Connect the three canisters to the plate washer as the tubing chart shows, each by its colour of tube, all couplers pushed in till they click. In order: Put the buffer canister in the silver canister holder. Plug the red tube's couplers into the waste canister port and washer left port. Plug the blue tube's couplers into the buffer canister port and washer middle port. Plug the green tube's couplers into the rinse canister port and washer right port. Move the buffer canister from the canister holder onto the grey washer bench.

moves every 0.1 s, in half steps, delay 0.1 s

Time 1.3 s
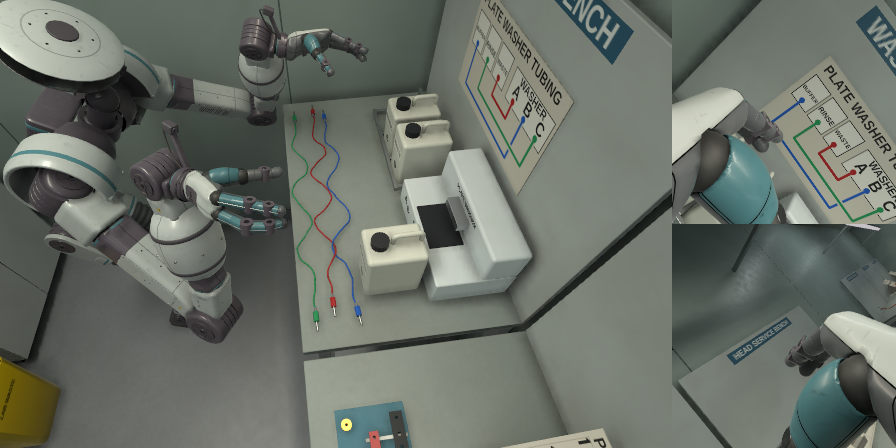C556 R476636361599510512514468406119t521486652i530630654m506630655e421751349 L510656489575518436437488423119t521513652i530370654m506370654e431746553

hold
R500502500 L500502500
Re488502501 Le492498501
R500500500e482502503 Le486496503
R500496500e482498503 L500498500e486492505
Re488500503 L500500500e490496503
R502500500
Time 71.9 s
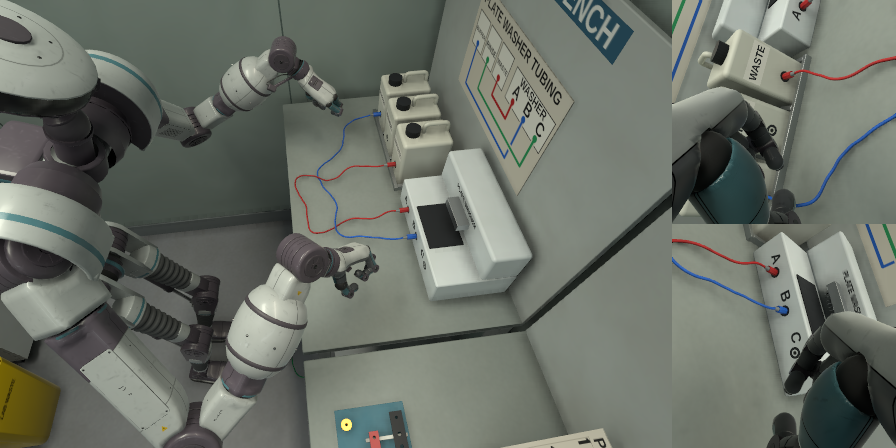C556 R519727360532591473565500576011t524536633i526581635m509554592e429731273 L497727525524591535418500557012t524464633i526419635m508446593e372739519

B480496509
B466493515
B453490521
B444487526
B437485529
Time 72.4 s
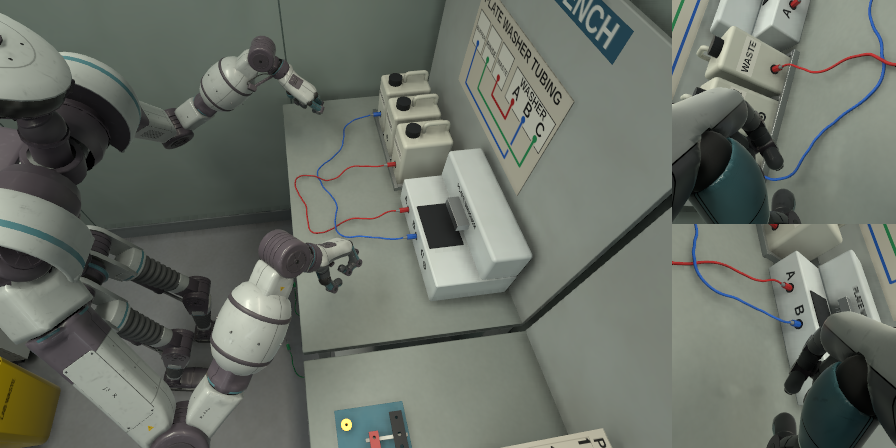C556 R505727365533591474561500579011t524536633i526581635m509554592e421731273 L476728529522591536415500553012t524464633i526419635m508446593e356739517

B435485530
R501502498 B435485529
B439486528
B445488525
B455490521
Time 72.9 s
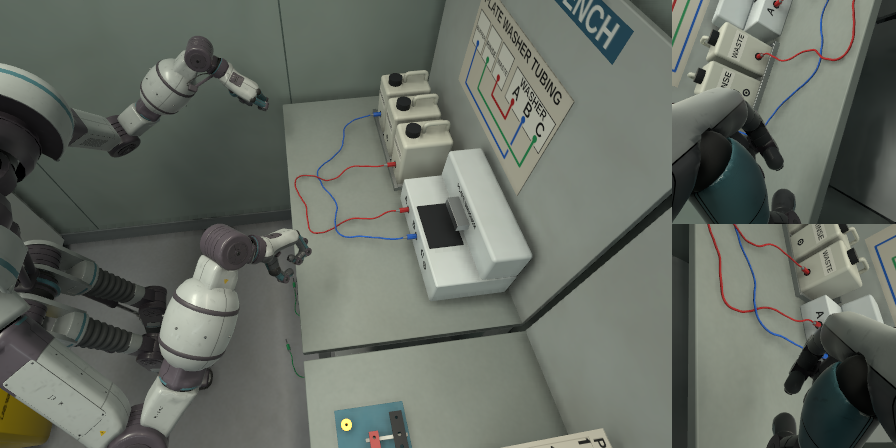C556 R474727372536591478553500585011t524536633i526581635m509554592e401731272 L428727532519591538410500545012t524464633i526419635m508446593e310739508

B467493516
B480496510
hold
hold
hold
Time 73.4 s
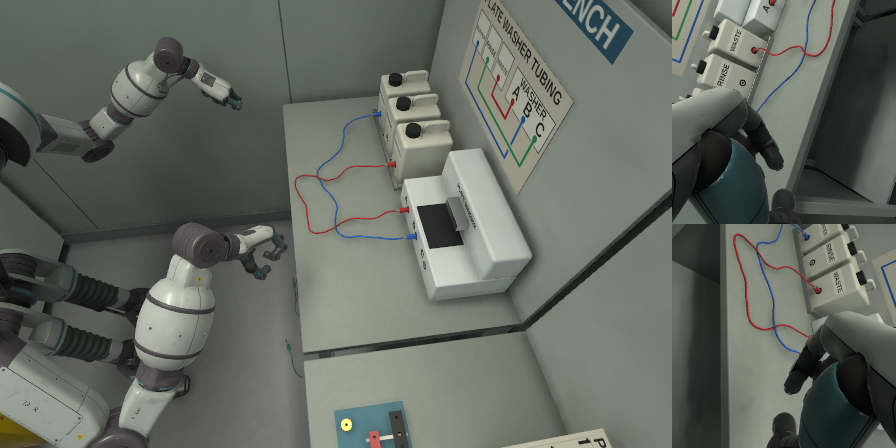C556 R462727374537590479549499587011t524536633i526581635m509554592e391731271 L410727532518591539409500541012t524464633i526419635m508446593e289739502

hold
hold
hold
hold
hold
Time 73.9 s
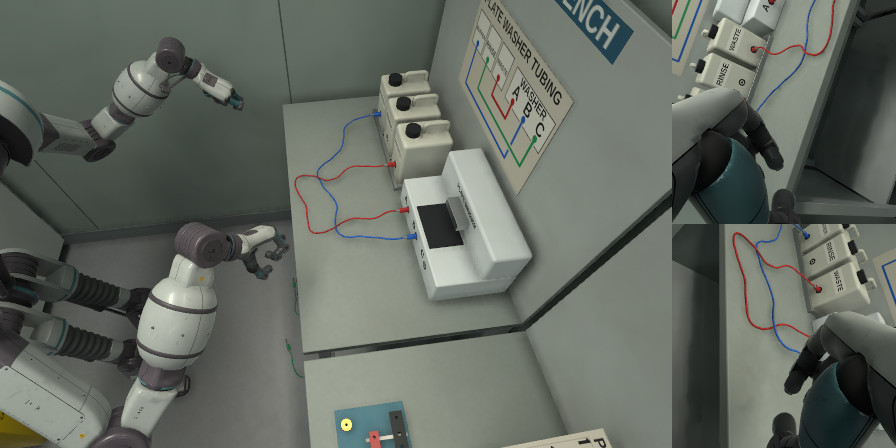C556 R463727374537591479549500587011t524536633i526581635m509554592e391731271 L411727532517591539409500541012t524464633i526419635m508446593e290739502

hold
hold
R479528499 L503528483
R459560498 L510560466
R441598496 L516596449500498500500e482544442
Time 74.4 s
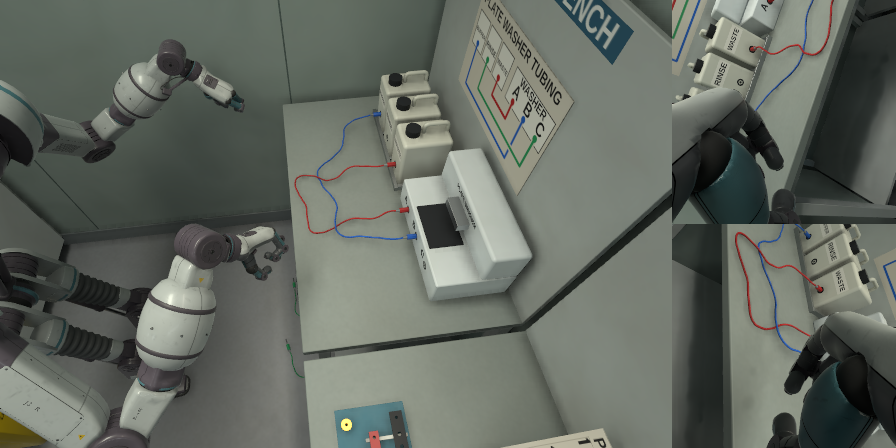C556 R461731374537591479549500587011t524536633i526581635m509554592e390731271 L411731530517591538409500541012t524464633i526419635m508445593e289740502

R437614496500502500500 L520610442500494500500e484550428
R436634497502504501500 L522630436498490499500e484554412
R443640497502506501500 L525632438498486499500e487554407
R453646499502508504500 L527636439497482498500e494552400
R464650501502508504500 L529638443497480498500e501550397
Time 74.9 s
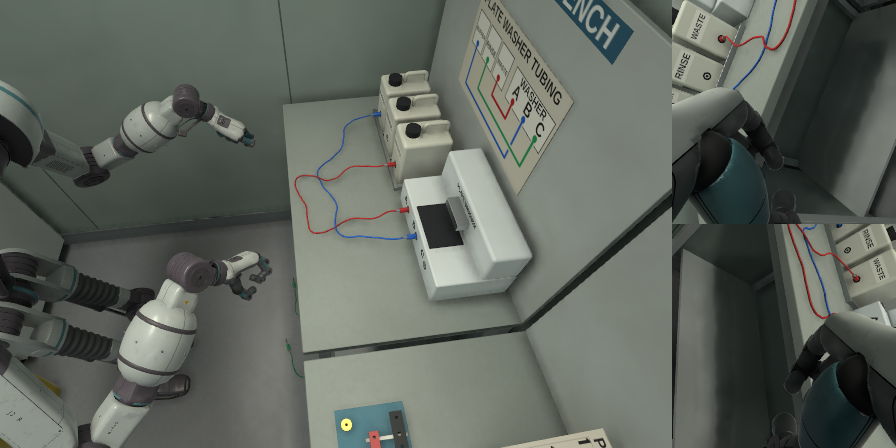C556 R446762373535591479552500585011t524536633i526581635m509554592e369741264 L417761515514591538406501534012t524464633i526419635m508445593e285752483

R480652502503508502500 L530640448497478498500e508546394
R489656503503510502500 L528644452496478500500e513542393
R501654503503510502500 L530642455497476498500e520536392
R507654504503510502500 L532642456497476498500e519524417
R514654504503510502500 L533642459497476498500e514512452
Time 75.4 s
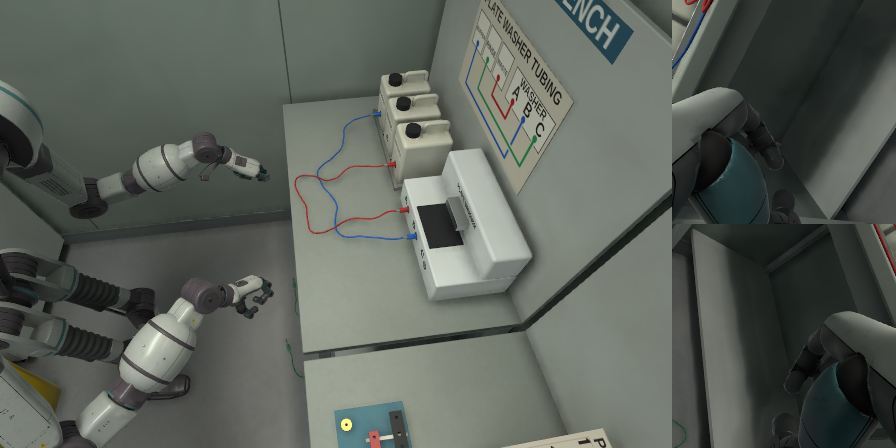C556 R442800374530593478559500580011t524536633i526581635m509554592e351750267 L424796503507593536401502514012t524464633i526419635m508445593e288763458

R515654507503510502500 L532644461497476498500e514506478
R515652507503510502500 L532644461497476498500e518502497
R514654504503510502500 L533644459497476498500e531502500
R517652503503510502500 L532642461497478498500e543504496
R516652505503510502500 L533644459495480497500e553504495
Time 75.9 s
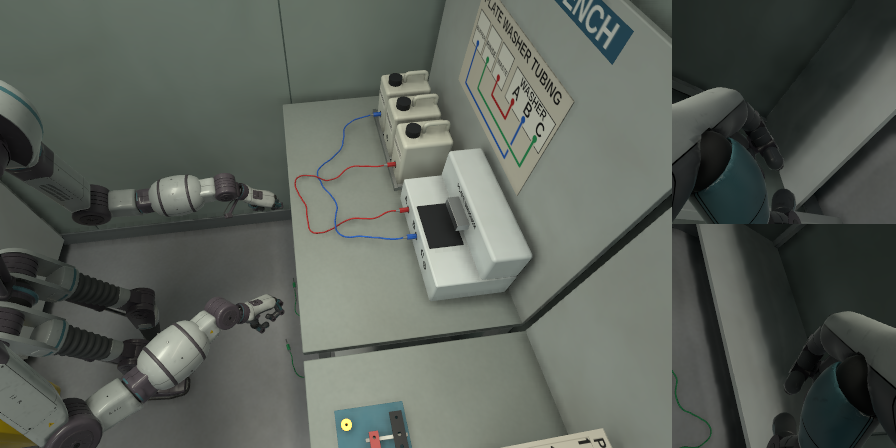C556 R445839375525594477566500575011t524536633i526581635m509554592e345758280 L432832493500594534400503493012t524464633i526419635m508445593e294765452

R516648505503508502500 L532640461497482498500e559502499
R514640504503506502500 L531630465497484498500e568498505
R512618503503504499500 L525610468497488498500e562494511
R510588504503504499500 L518584478e553492514
R507548504 L509546489499498497500e531494510
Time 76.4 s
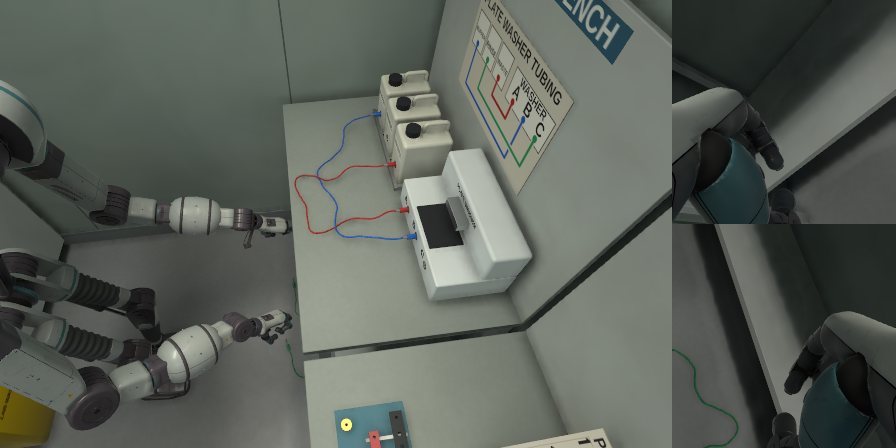C556 R448874376522595478571500571011t524536633i526581635m509554592e347763299 L439864484496595531402503479012t524464633i526419635m508445593e310765451

Le513498506
R503500499
L499500502500500500500
L500502500
hold
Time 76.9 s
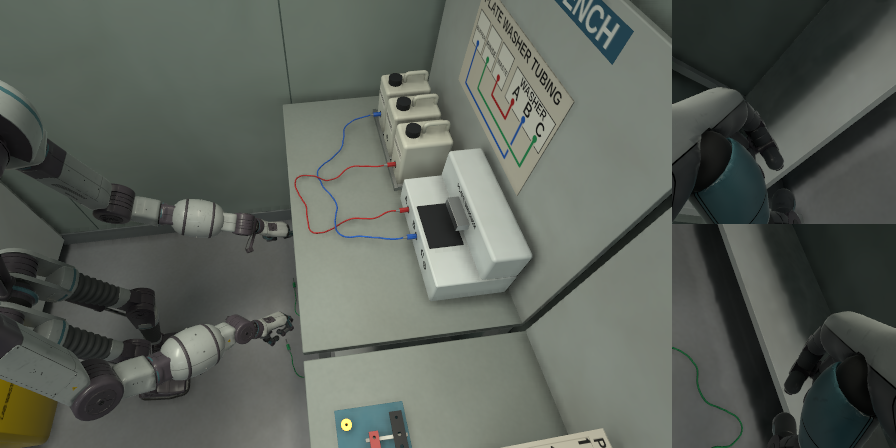C556 R448878376522595478571500570011t524536633i526581635m509554592e347763305 L440868483497595531402504479012t524464633i526419635m508445593e314764452

hold
hold
R504500500 L501500503
hold
L501502503
hold
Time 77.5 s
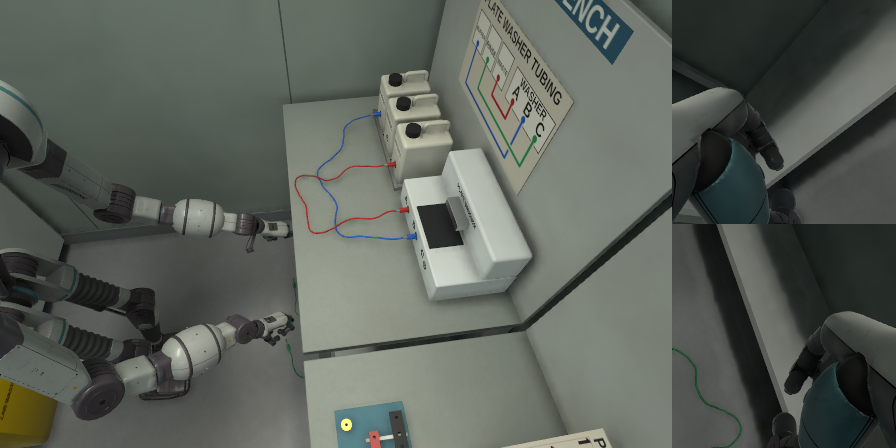C556 R449878377522595478571500570011t524536633i526581635m509554592e348763305 L440868483497595531402504479012t524464633i526419635m508445593e314764452

L500500500
hold
R503498499 L503498499
hold
Re499506494 L502498501e497506505
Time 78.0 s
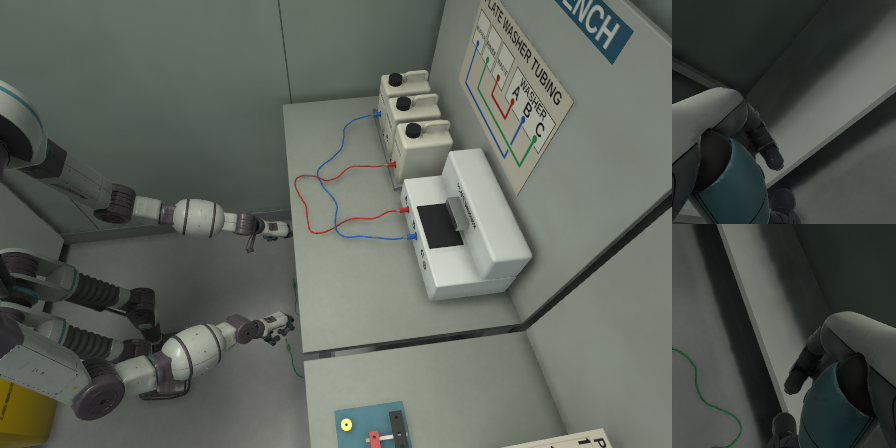C556 R449877377522595478571500570011t524536633i526581635m509554592e348763305 L440868483497595531402504479012t524464633i526419635m508445593e314764452

Le494510506
Re497514489 Le491514506
Re499514487 Le492516505
Re497518486 L502498501e491518506
Re495520485 Le489522507
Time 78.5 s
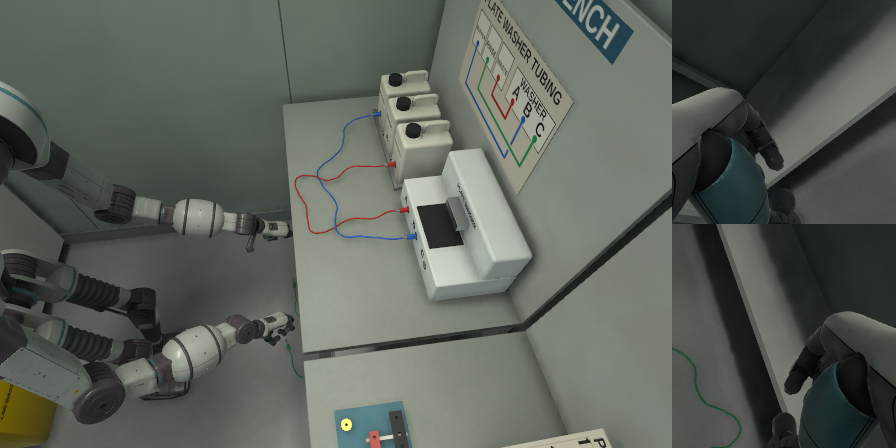C556 R449878376522595478571500570011t524536633i526581635m509554592e348766303 L440868483497595531402503479012t524464633i526419635m508445593e313766453

R502496501e498522485 Le490522508
Re496524483 Le487526509
Re497528482 Le487528509
Re497530482 Le486530510
Re497530482 Le486532510
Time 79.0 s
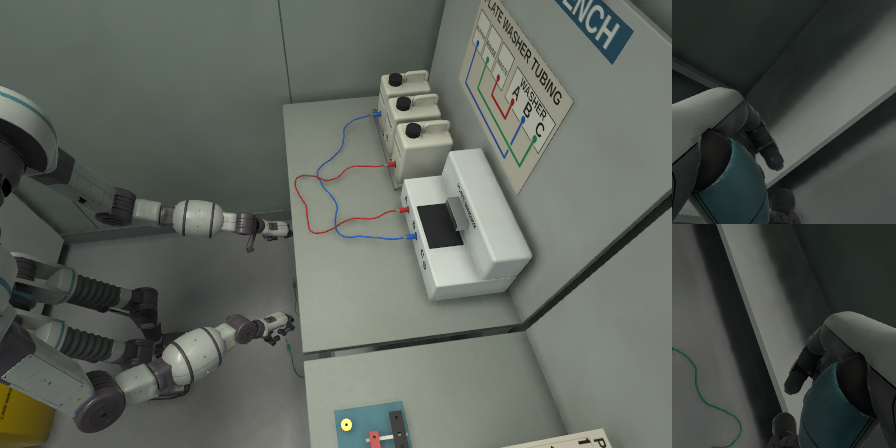C556 R449877376521595478571500570011t524536633i526581635m509554592e347772299 L440868483497595531402503479012t524464633i526419635m508445593e310772455

Re497532482 Le486532510
Re497534482 L502498501e486536510
Re498536480 Le486536510
Re498536480 Le488538511
Re497538482 Le488538511
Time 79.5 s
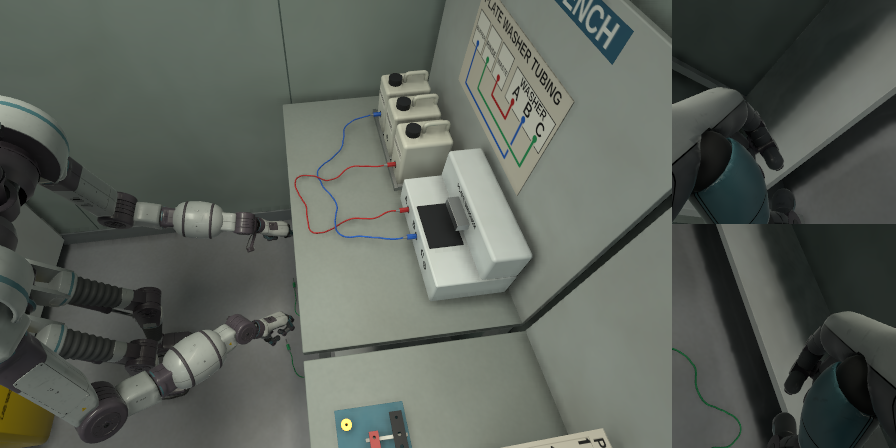C556 R449877376522595478571500570011t524536633i526581635m509554592e346780294 L440867483497595531402503479012t524464633i526419635m508445593e307781458

Re499538483 Le488538511
Re499538483 Le489540510
Re501538484 Le491540511
Re500540486 Le491540511
Re500540486 Le493540512
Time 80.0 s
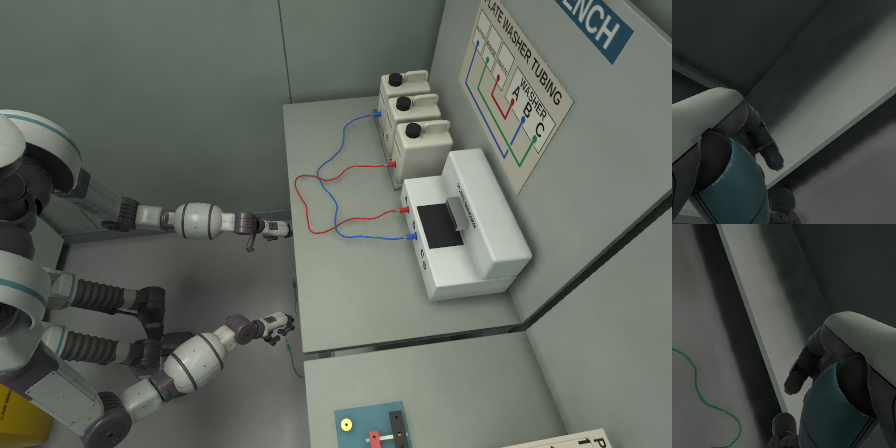C556 R449877376522595478571500570011t524536633i526581635m509554592e345790289 L440868483497595530402503479012t524464633i526419635m508445593e304791461

Re500540486 Le494540510
Re501538487 Le494540510
R499500502e501538487 L500500500e495538508
Re503538488 Le495538508
Re502538489 L499500502e496538510
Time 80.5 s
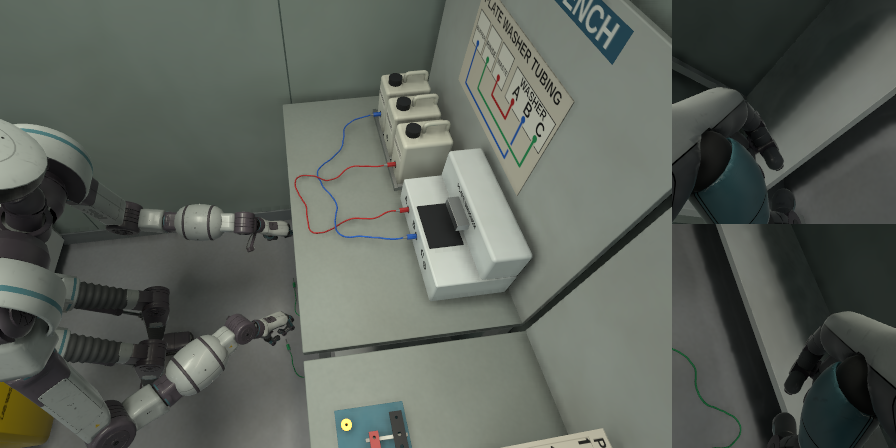C556 R449877377522595478571500570011t524536633i526581635m509554592e345799286 L440867483497595530402504479012t524464633i526419635m508445593e302801463

Re502538489 Le496538510
Re504538490 Le498538511
Re505538489 Le498538511
Re504538490 Le501538510
Re505538492 Le501538510
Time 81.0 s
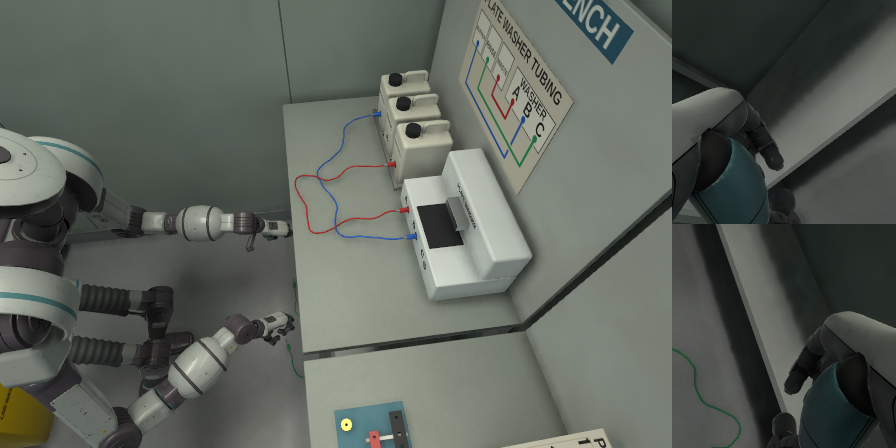C556 R449877376522595478571500570011t524536633i526581635m509554592e346809283 L440867483497595530402504479012t524464633i526419635m508445593e301810466

Re505540492 Le501538510
Re505540492 L500500500e501540510
Re507542493 Le504540509
Re507542493 Le504540509
Re508542495 Le505540510
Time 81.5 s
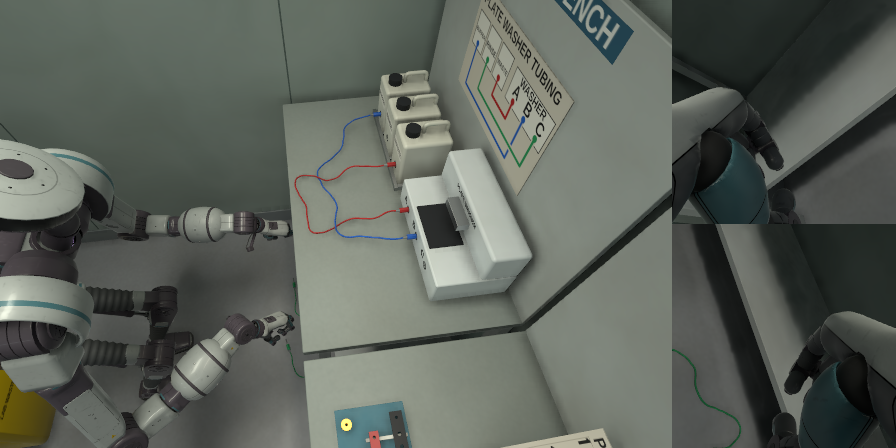C556 R449877376522595479571500570011t524536633i526581635m509554592e347819281 L440867483497595530402504479012t524464633i526419635m508445593e301820468

Re508542495 Le505540510
Re509542496 Le505542510
Re510544495 Le507542511
Re511546497 L500502500500498500500e507544511
Re511546497 Le510544511
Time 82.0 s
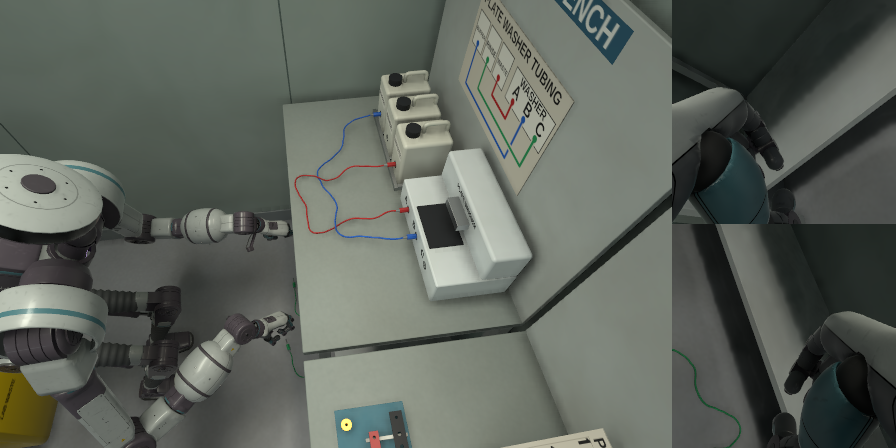C556 R449877376522595479571500570011t524536633i526581635m509554592e349830279 L440867483497595530402504479012t524464633i526419635m508445593e302831471

R499502502e511546497 Le510544511
Re513546499 Le511544512
Re514548500 Le511544512
Re514548500 Le513546513
Re516548501 Le516546512
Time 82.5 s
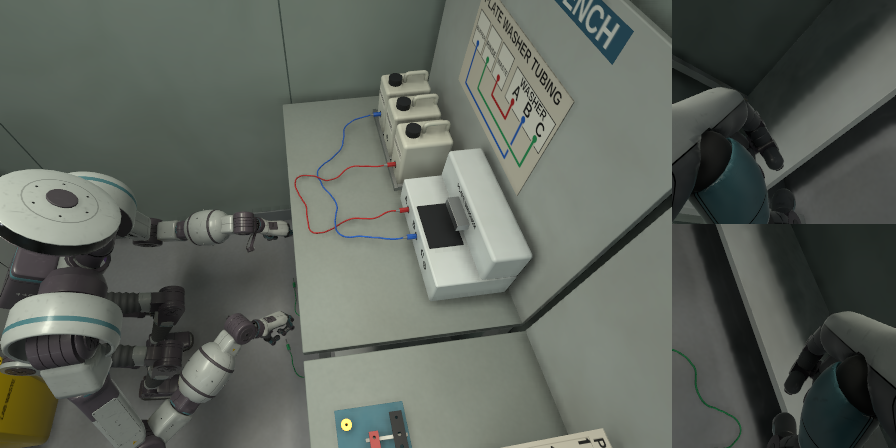C556 R449877377522595479571499570011t524536633i526581635m509554592e352841279 L440868483497595530402504478012t524464633i526419635m508445593e305842474

Re516546501 Le516544512
R500502500e515540502 Le515538510
Re512534503 Le512532507
Re511530502 L500502500e512528507
Re511528502 Le512526507
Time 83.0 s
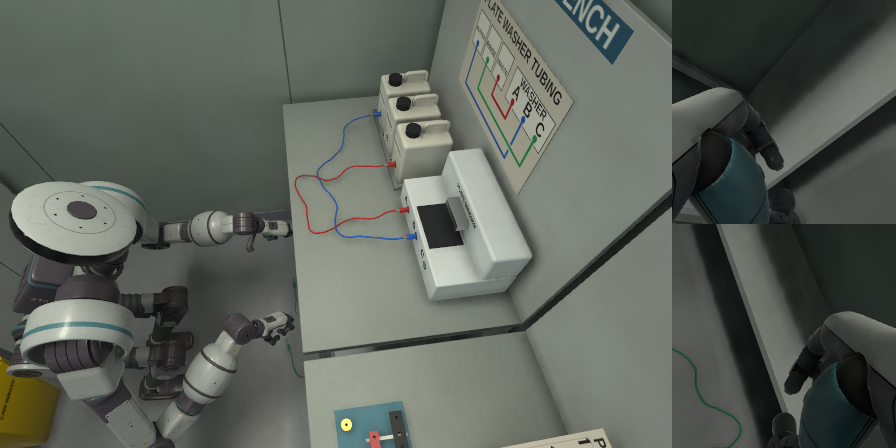C556 R449877377522595479571500570011t524536633i526581635m509554592e356852279 L440867483497595530402504478012t524464633i526419635m508445593e308852476

Re510526504 Le510524506
Re510524504 Le508522505
Re508520503 Le508518505
Re508518503 L500502500e507516504
Le507512504
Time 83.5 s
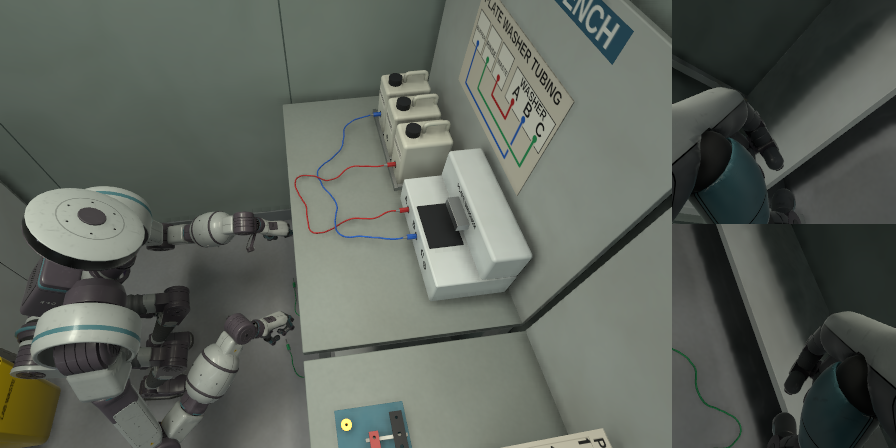C556 R449877377522595479571500570011t524536633i526581635m509554592e358858279 L440868483497595530402504478012t524464633i526419635m508445593e311858478

hold
R500502500e503508502 L500502500e503508502
Re502508501 Le502508501
hold
L500500500
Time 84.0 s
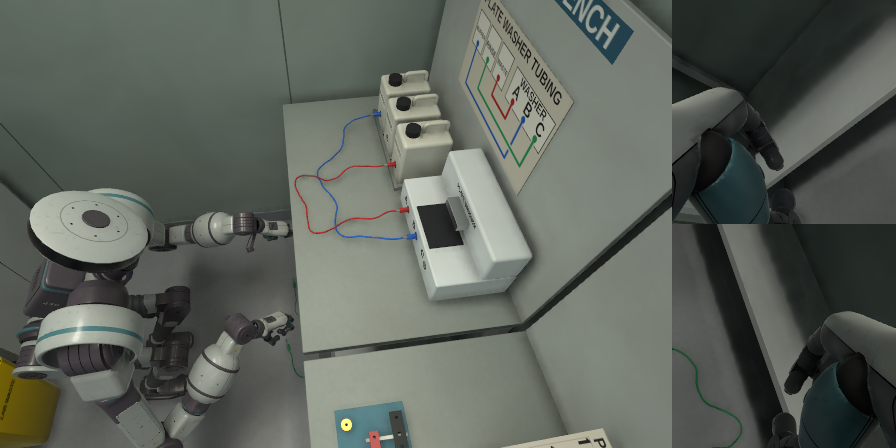C556 R449878376522595478571500570011t524536633i526581635m509554592e359861280 L440868483497595530402504478012t524464633i526419635m508445593e312860479

hold
hold
R493524507500486500500 L499516497
R486548515500470500500 L499532497
R484570518500452500500 L499546494
R483574520502442501500 L500552496
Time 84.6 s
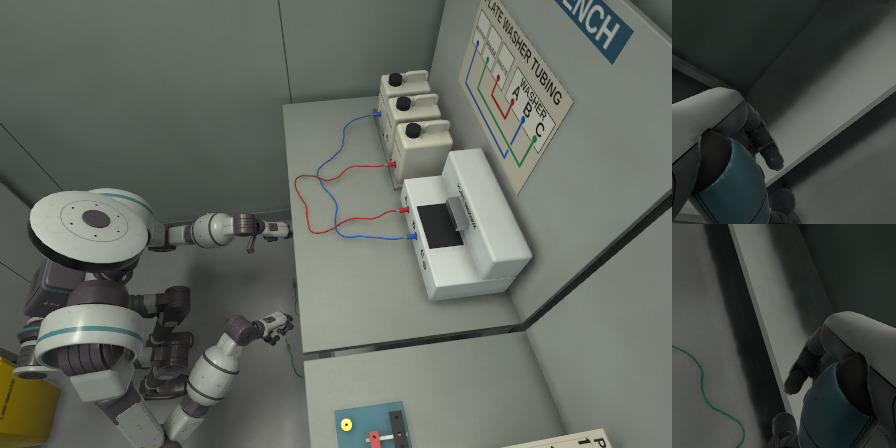C556 R448882378524595480564500577011t524536633i526581635m509554592e359860276 L440871483496595530402503478012t524464633i526419635m508445593e311860478

R484572518502436501500 L499566494
R484568518503434502500 L497578493
R485564517503434502500 L498584492
R486560515502434504500 L498586492
R489556514502434504500 L498588492
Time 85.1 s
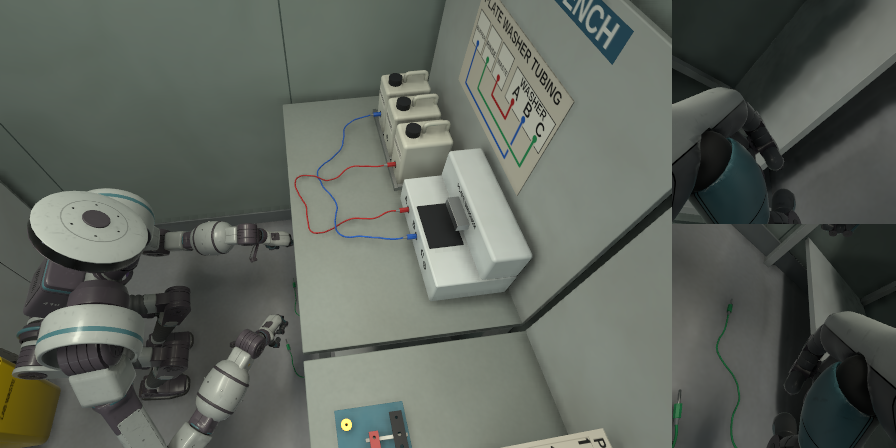C556 R444899384531595495516500599011t524536633i526581635m509554592e372848261 L440888481496595530402503478012t524464633i526419635m508445593e305862473

R490556512504434505500 L498588492
R490556512504434505500 L498588492
R490554512502434504500 L498586492
R491554514502434504500 L498586492e492504483
R490554515502432504500 L498586492
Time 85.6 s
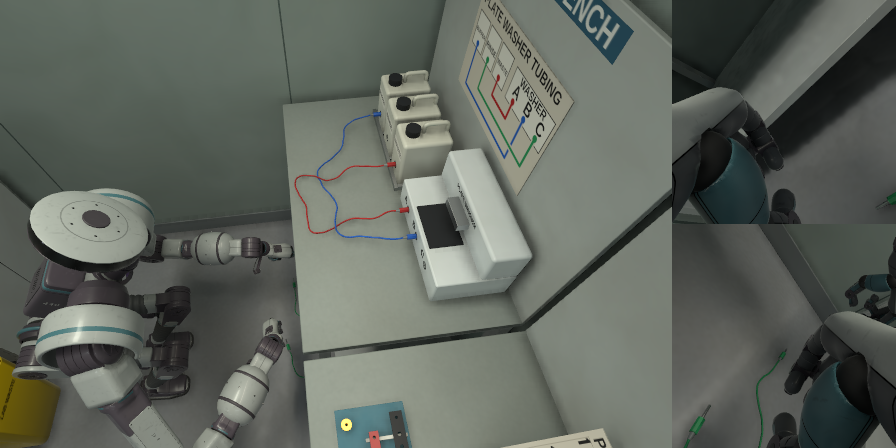C556 R440913388528595513460499592011t524536633i526581635m509554592e393838259 L439910479496595530402503478012t524464633i526419635m508445593e301863466

R492556516502432504500 L498588492
R491556518501434503500 L500588493
R492560516501434503500 L503588495502500501500
R495562516501434503500 L505586496
R500568514499434502500 L509584496
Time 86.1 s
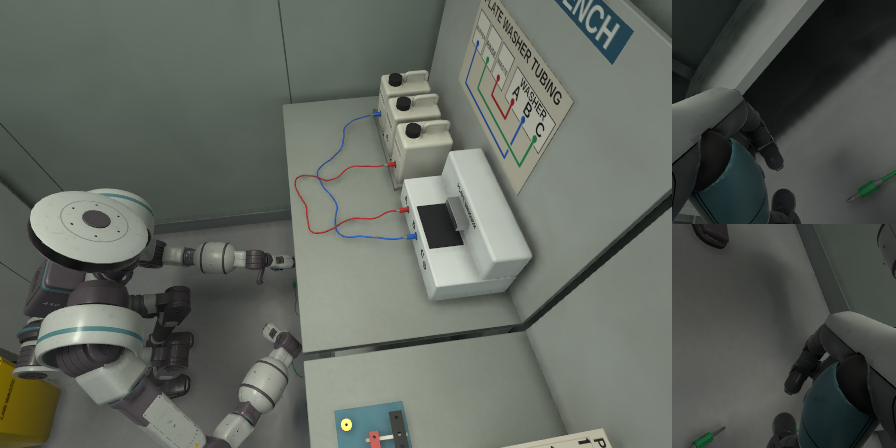C556 R438927392515595527417498555011t524536633i526581635m509554592e407840272 L439932478496595531402503478012t524464633i526419635m508445593e302865461

R503574514499436502500 L510582499
R508576510499440502500 L512574500
R510574506497448501500 L511564502e523504493
R514572504497464501500 L512550500
R514572504498480499500 L507542500
